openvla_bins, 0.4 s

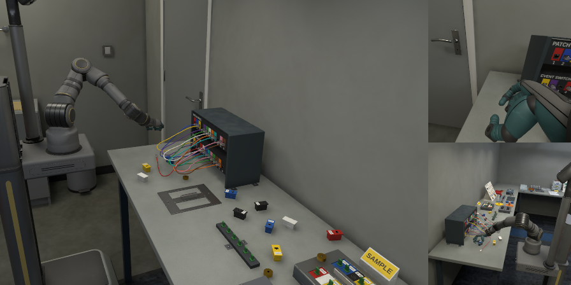R -309 -65 1755, -17 49 85, 98 -3 21, 12, tips 15 22 91, 14 57 92, 5 37 62. Base. Camera 706, 5 -93 -36

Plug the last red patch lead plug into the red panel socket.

135 176 108 128 128 128 38 128 128 128 128 128 128 128 128 128 128 128 128
